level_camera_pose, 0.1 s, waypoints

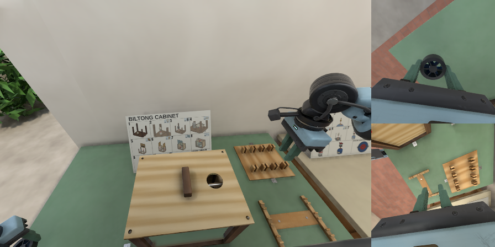R 320 348 269, 2 100 0, 7 0 100, 26. L -510 572 72, 0 100 0, 63 0 77, 56. Base. Head -6 40. Camera 659, 0 64 76, 100 0 0
R580587317502600500507500600026 L372643268500600500563500577056 B500500500 E500500

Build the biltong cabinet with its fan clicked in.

R580587317501600500507500600026 L385629272500600501564499577046 E500501
